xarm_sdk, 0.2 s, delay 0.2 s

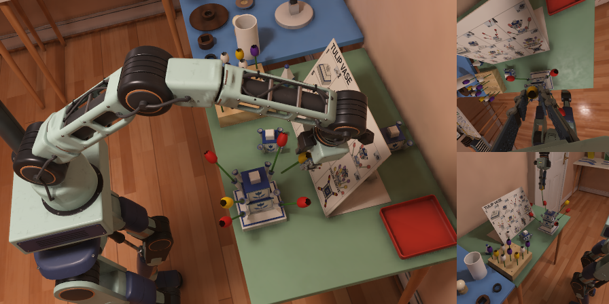R 582 -65 261, -18 34 -92, 0 -94 -35, 27. Base. Camera 407 -663 1212, 0 57 -82, 97 -19 -13
arm.set_servo_cartesian([581.9, -64.9, 260.9, -159.4, 9.5, 3.8])
arm.set_gripper_position(165)
base.move(0.0, 0.0, 0.0)

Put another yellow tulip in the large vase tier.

arm.set_servo_cartesian([567.9, -98.3, 233.1, -159.0, 11.2, 1.7])
arm.set_gripper_position(130)
base.move(0.1, 0.0, 0.0)
